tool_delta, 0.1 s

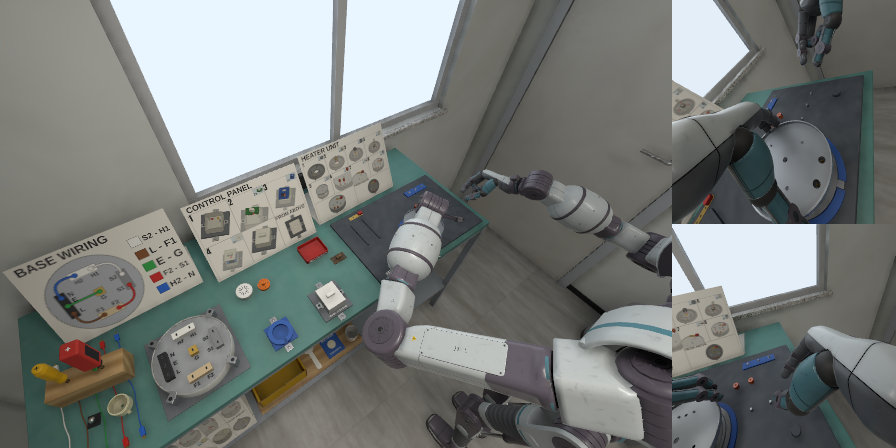R 571 900 906, -65 76 -3, -5 0 100, 13, tips 22 35 153, 23 81 155, 9 55 93. L 382 959 788, 1 100 1, -21 1 -98, 119, tips 22 31 142, 30 -144 146, 6 -143 147. Base. Camera 1034, 3 78 63, 100 -3 0

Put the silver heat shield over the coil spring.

R500500500t500500500i500500500m500500500 L500500506500500500499t498499500i499512505m500505501 B500500500
